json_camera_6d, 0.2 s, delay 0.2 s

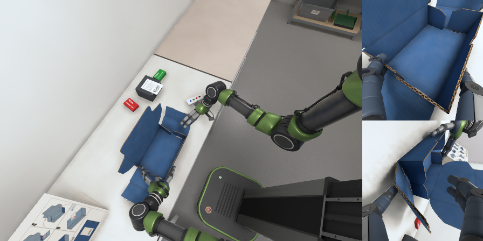R 28 22 885, -68 71 16, -26 -4 -96, 92, tips 0 -56 146, 12 54 147, -12 54 146. L -111 241 831, -13 -53 84, 99 -2 14, 126, tips 0 75 146, 12 -73 147, -12 -75 146. Base. Camera 903, -4 -42 -91
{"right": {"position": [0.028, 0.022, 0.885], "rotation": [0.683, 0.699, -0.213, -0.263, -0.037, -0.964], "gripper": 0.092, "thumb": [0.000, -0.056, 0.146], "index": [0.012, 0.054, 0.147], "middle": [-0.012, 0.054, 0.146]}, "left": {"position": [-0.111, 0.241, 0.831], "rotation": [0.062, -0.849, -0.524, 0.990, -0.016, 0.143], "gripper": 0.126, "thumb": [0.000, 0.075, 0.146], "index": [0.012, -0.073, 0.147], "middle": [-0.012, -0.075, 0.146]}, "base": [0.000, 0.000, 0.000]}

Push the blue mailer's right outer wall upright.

{"right": {"position": [0.012, 0.041, 0.846], "rotation": [0.536, 0.801, -0.267, -0.135, -0.232, -0.963], "gripper": 0.092, "thumb": [0.000, -0.055, 0.145], "index": [0.012, 0.054, 0.147], "middle": [-0.012, 0.054, 0.146]}, "left": {"position": [-0.109, 0.242, 0.834], "rotation": [0.031, -0.851, -0.524, 0.992, -0.038, 0.120], "gripper": 0.117, "thumb": [0.000, 0.074, 0.145], "index": [0.012, -0.085, 0.141], "middle": [-0.012, -0.054, 0.152]}, "base": [0.000, 0.000, 0.000]}
